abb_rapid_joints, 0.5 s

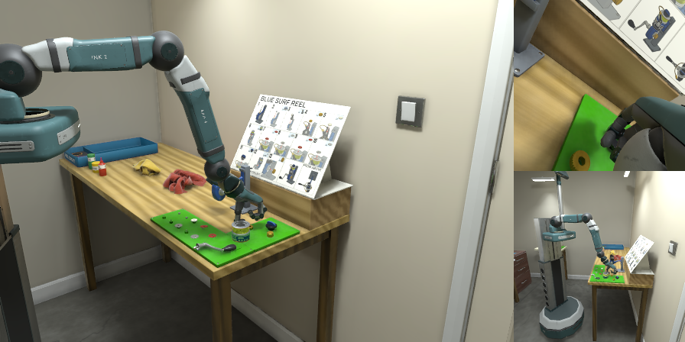R joints -17 77 87 -21 0, 615 185 833, 0 0 -100, 96 29 0, 20, tips 16 22 106, 17 71 107, 6 43 74. Torso joints 852. Base. Camera 419 -990 1391, 17 94 -30, 98 -18 0
MoveAbsJ [-17.0,77.4,86.9,-21.4,0.1], vmax, fine, tool0;
g_MoveTo 20.1;
Set_thumb [16.4,22.3,106.4];
Set_index [16.8,71.3,107.3];
Set_middle [6.0,43.5,74.2];
Set_torso [851.7];
Set_base [0.0,0.0,0.0];

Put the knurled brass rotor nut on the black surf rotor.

MoveAbsJ [-17.5,81.3,82.5,-20.9,-0.1], vmax, fine, tool0;
g_MoveTo 20.4;
Set_thumb [16.4,22.0,106.5];
Set_index [16.3,71.4,107.2];
Set_middle [6.0,43.5,74.0];
